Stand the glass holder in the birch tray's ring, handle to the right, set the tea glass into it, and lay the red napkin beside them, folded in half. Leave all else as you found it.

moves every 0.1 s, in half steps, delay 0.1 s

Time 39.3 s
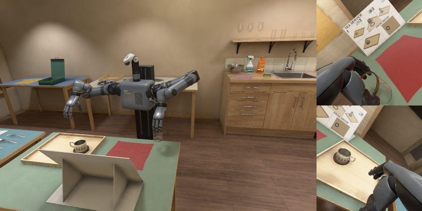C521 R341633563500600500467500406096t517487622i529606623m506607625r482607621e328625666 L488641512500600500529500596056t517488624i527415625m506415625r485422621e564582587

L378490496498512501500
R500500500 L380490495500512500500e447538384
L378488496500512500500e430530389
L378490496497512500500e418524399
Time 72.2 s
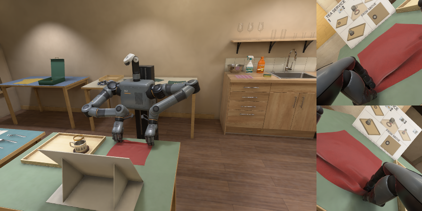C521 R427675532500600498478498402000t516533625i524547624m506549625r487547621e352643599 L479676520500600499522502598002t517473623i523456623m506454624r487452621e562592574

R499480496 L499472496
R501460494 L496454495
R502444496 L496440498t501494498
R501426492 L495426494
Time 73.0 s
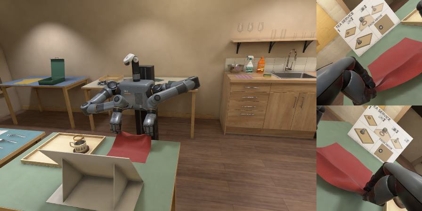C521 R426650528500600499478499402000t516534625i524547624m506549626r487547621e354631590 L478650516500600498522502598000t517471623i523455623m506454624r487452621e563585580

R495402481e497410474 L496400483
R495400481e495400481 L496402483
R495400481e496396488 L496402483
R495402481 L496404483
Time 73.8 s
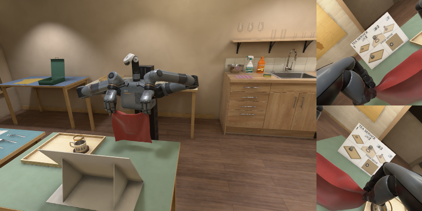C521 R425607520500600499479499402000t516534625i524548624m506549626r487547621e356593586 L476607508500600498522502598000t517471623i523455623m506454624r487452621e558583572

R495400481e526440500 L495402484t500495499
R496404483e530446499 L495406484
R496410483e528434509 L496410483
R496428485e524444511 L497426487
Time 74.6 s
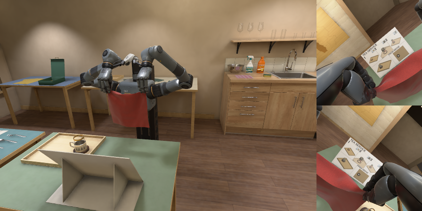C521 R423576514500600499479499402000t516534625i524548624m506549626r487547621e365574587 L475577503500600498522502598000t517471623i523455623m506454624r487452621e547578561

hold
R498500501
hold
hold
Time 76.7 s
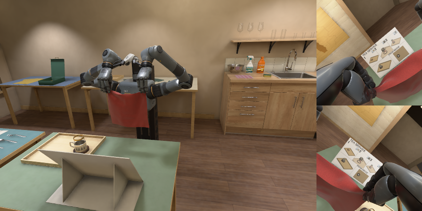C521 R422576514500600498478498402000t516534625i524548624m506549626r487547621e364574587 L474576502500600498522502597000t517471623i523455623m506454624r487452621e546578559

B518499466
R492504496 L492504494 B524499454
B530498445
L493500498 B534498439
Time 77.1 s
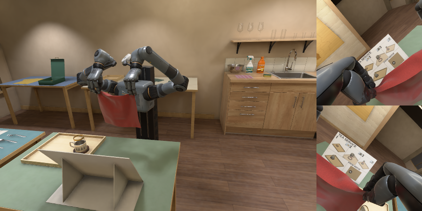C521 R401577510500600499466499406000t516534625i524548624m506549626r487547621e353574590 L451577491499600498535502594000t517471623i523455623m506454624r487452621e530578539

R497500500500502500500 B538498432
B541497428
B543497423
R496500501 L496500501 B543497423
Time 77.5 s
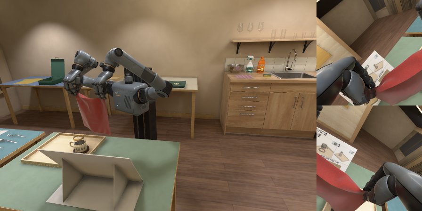C521 R365577509499600499445498416000t516534625i524548624m506549626r487547621e335574598 L409577480499600499554502584000t517470623i523455623m506454624r487452621e497578510

B542497424
B541497426
B539497431
B535498439
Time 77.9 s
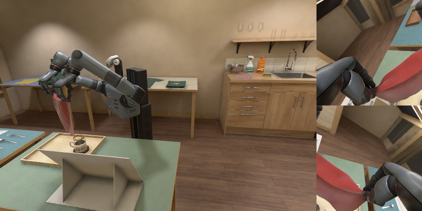C521 R328577517499600499428499431000t516534625i524548624m506549626r487547621e320574610 L365577479499600499572502570000t517470623i523455623m506454624r487452621e457578488

B530498447
B525498456
L507498502 B519499466
B513499479
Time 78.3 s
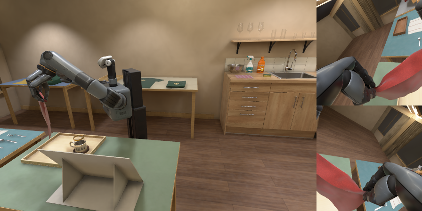C521 R306577526499600499419499441000t516534625i524548624m506549626r487547621e311574620 L337577483499600499581501559000t517470623i523455623m506454624r487452621e430578479

R507498499 L507498499 B506499489
R507498497 L509498498
hold
hold
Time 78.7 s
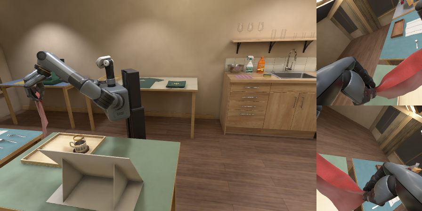C521 R304577527499600499418499443000t516534625i524548624m506549626r487547621e310574620 L335577483499600499582502558000t517470623i523455623m506454624r487452621e427578478

hold
R496502501500498500500
hold
hold
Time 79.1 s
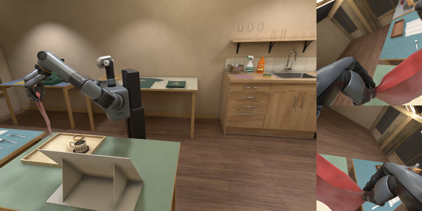C521 R304577527499600499418498442000t516534625i524548624m506549626r487547621e310574621 L334577484499600499582502557000t517470623i523455623m506454624r487452621e427578478

R503498500
hold
hold
hold
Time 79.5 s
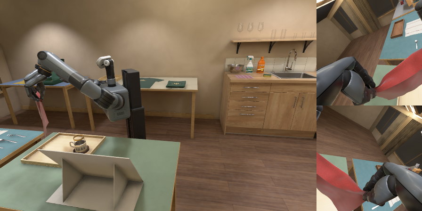C521 R304577527499600499418498442000t516534625i524548624m506549626r487547621e310574621 L334577484499600499582502557000t517470623i523455623m506454624r487452621e427578478

hold
hold
hold
hold
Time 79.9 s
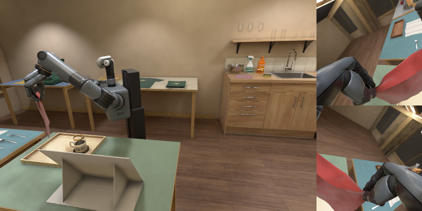C521 R304577527499600499418498442000t516534625i524548624m506549626r487547621e310574621 L334577484499600499582502557000t517470623i523455623m506454624r487452621e427578478

hold
hold
hold
hold
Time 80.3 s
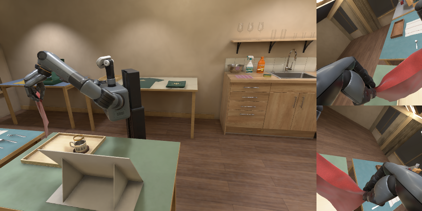C521 R304577527499600499418498442000t516534625i524548624m506549626r487547621e310574621 L334577484499600499582502557000t517470623i523455623m506454624r487452621e427578478

hold
hold
hold
hold
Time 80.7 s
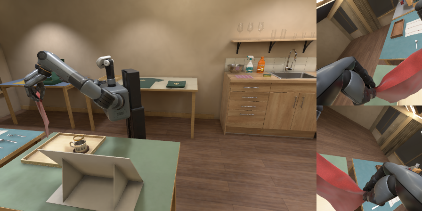C521 R304577527499600499418498442000t516534625i524548624m506549626r487547621e310574621 L334577484499600499582502557000t517470623i523455623m506454624r487452621e427578478

hold
hold
R519510510 L502510499500502500500
R541520518500502500500e496494524 L505520496500504500500
R561528525e498486533 L507530497500506500500
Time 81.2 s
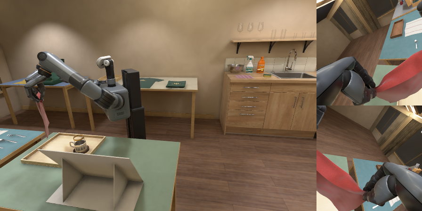C521 R308579529499600499418498443000t516534625i524548624m506549626r487547621e310574623 L335579483499600499583502556000t517470623i523455623m506454624r487452621e428579478

R577534528500502500500e502478534 L509534498500508500500
R582538528e506478529 L510538500500508500500
R583538526500502500500e508480516 L507540502500510500500
R583538523502508499500e515470509 L505540506500514500500
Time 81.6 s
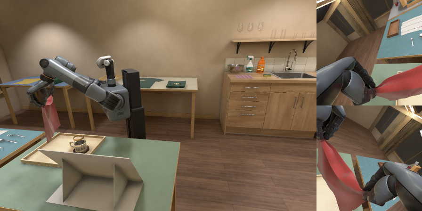C521 R325587535498600498417497444000t516534625i524548624m506549626r487547621e311570629 L336587483499600499586502551000t517470623i523455623m506454624r487452621e435581478

R585538519502514499500e523462497 L505540509501518502500
R587536515500526500500e540444486 L506538511500528500500
R581540511500536500500e558432479 L504538512500536500500
R560554508502532499500e542454476 L500554510500532500500
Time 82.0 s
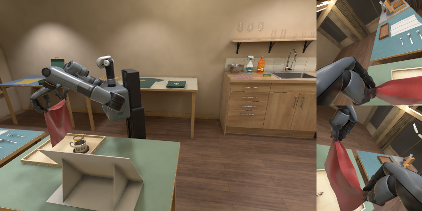C521 R343596538498600499408498460000t516534625i524548624m506549626r487547621e319558627 L337596486498600499595502532000t517470623i523455623m506454624r487452621e441583479

R531570506502520499500e515490477 L492572509502522499500
R488572507500510500500 L470574511
R455568511 L450570512
R440566515 L439564514
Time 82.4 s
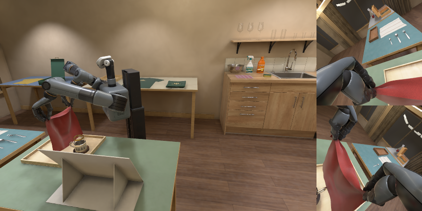C521 R343611540498600499405498469000t516534625i524548624m506549626r487547621e318560625 L332611488499600500597501523000t517470623i523455623m506454624r487452621e440586478

R440562515 L439562514
R442560514 L440560512
R443558513 L442558511500500503500
R452550511 L452550511
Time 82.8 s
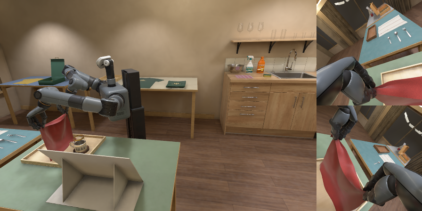C521 R330624543498600499405498469000t516534625i524548624m506549626r487547621e311567632 L319624491499600500597501523000t517470623i523455623m506454624r487452621e428591474

R464538509 L464538509
R481520505500500500500 L481520505
R494506502
hold
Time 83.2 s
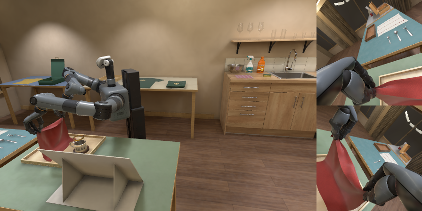C521 R325629544498600500405498469000t516534625i524548624m506549626r487547621e309571634 L314630492498600500597502523000t517470623i523455623m506454624r487452621e424593474

hold
hold
hold
hold
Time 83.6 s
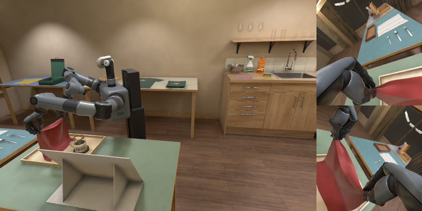C521 R325629544498600500405498469000t516534625i524548624m506549626r487547621e309571634 L314629492498600500597502523000t517470623i523455623m506454624r487452621e424593474

hold
hold
R484516503 L484516503
R465532508e491514518 L468532508
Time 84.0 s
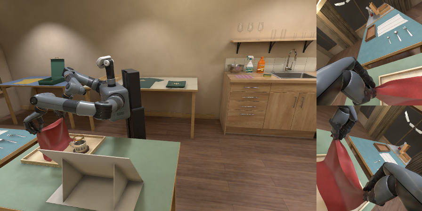C521 R325629544498600500405498469000t516534625i524548624m506549626r487547621e309571634 L314630492498600500597502523000t517470623i523455623m506454624r487453621e424593474

R452546511e488520523 L455546511
R446550513e486526524 L451550509
R446552513e486530524 L451552509
R448552512e488530523 L452552511
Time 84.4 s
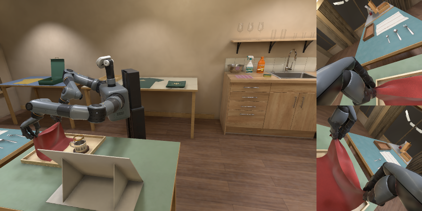C521 R313641546498600500405498469000t516534625i524548624m506549626r487547621e306577639 L303641494498600500597501523000t517470623i523455623m506454624r487452621e412598474

R448554512e488530520 L454554509
R456552510 L461552509
R491544502 L494544502
R532534495 L533532493
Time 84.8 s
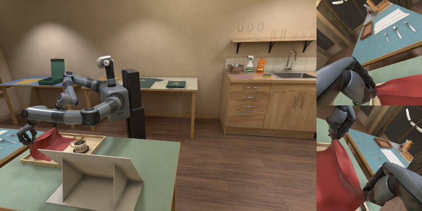C521 R305652548498600500405498469000t516534625i524548624m506549626r487547621e304583642 L296652496499600500597501523000t517470623i523455623m506454624r487452621e406603474

R555524489 L557524487
R561520486 L560522488
R554524490 L552522488
R546526491e501506463 L546524491
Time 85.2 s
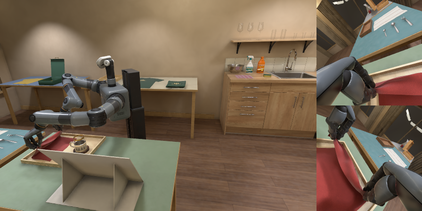C521 R315656546498600500405498469000t516534625i524548624m506549626r487547621e303584636 L306657493498600500597502523000t517470623i523455623m506454624r487452621e414602473

R545528492e504506461 L545526492
R546528491 L545528492
R542526492 L542528492
R535524492 L535524492
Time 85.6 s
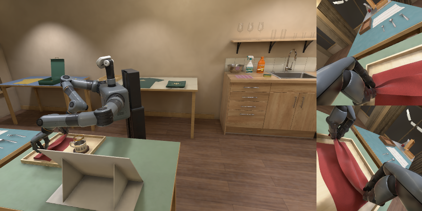C521 R325663544498600500405498469000t516534625i524548624m506549626r487547621e304587627 L316663491498600500597502523000t517470623i523455623m506454624r487452621e424601472

R520516496 L517514496
hold
L500500500
hold
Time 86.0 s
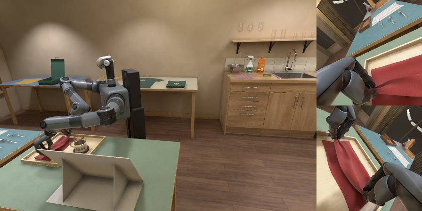C521 R329665543498600500405498469000t516534625i524548624m506549626r487547621e304589623 L319665491498600500597502523000t517470623i523455623m506454624r487452621e429601473

hold
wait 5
Rm500496498
Rt501504498i500505501m500505500r499509502 Lt500502500i501493502m500492502r499491502
Rt501485500i502525503m500523502r498522503 Lt500515501i502473504m500473503r498473503
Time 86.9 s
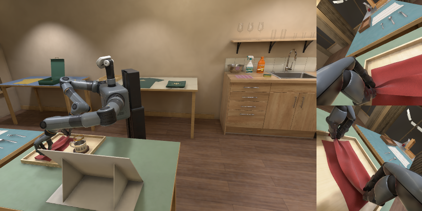C521 R329665543498600500405498469000t516534625i524548624m506550625r487549621e304589623 L319665490498600500597502523001t517470623i523454623m506452624r487451622e429601473

Rt501471500i504541502m500533501r497539501 Lt500525501i504461503m500464502r497462501
Rt500470499i503533500m500534499r497530499 Lt500523501i503465500m500466499r497472499
Ri502519498m500520498 Lt500514500i502479498m500481498r499487498
Rt500492499i501507498m500510498r499508498 Li501491498m500491498r499492498
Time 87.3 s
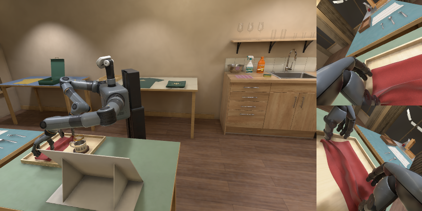C521 R329665543498600500405498469063t517506624i527586626m506587626r484585622e304589623 L319665490498600500597502523065t517495624i527413626m506413626r484415623e429601473

hold
hold
R500498500 L501498502m500499500
Rr500501500
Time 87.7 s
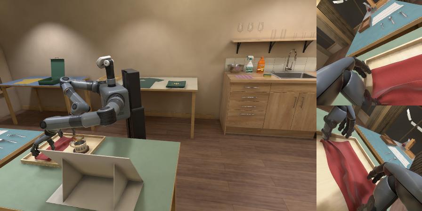C521 R329665543498600500405498469070t517503624i527589625m506590625r484590621e304589623 L320665491498600500597502523070t517497624i527410625m506410625r484410621e429601473

R500498500 L500498500
R500496500 L500496500
R500488500 L500488500
R501478502 L500476500
